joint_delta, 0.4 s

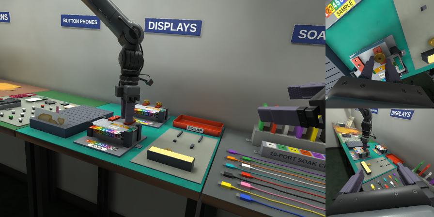R joints -66 48 -24 143 9 6 154, 174 -88 250, 69 68 -26, 72 -58 38, 94. L joints 82 57 -122 104 -53 -13 -89, 389 341 81, 0 1 -100, -68 -73 0, 33. Torso joints 592. Base. Camera -270 28 316, 93 26 -25, 29 -95 10

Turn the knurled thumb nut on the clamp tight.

R499501500500500501500500 L496456515466489518516499 B500500500
